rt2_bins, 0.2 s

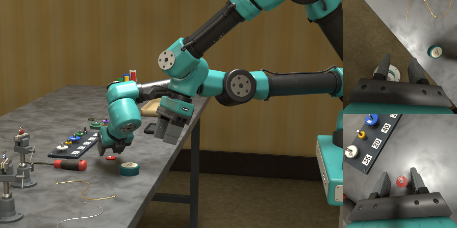R 813 111 34, 41 -59 -69, -81 -58 0, 49. L 591 350 149, 28 22 -93, 61 -79 0, 44. Camera 331 1778 550, 17 -96 -23, -98 -17 1

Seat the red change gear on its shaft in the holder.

0 128 128 120 128 128 128 122 128 128 128 128 128 128 136
